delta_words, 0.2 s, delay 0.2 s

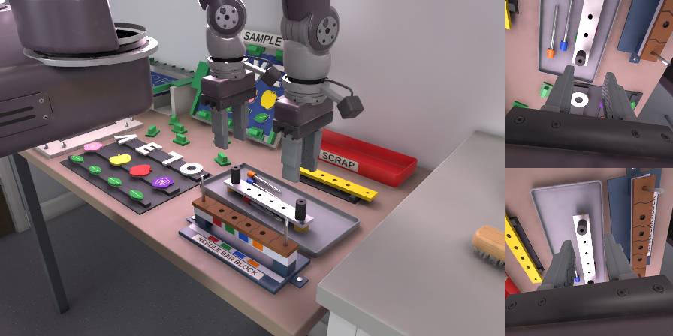R 81 323 595, 0 100 0, -66 0 -75, 40. L -39 324 716, 2 100 0, -66 1 -75, 40. Base. Camera 1239, 0 48 88, 100 -1 0

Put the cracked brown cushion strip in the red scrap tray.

R left 33 up 13 near 78 open 6 L left 39 up 13 near 84 tipaway 0 open 6 B500500500
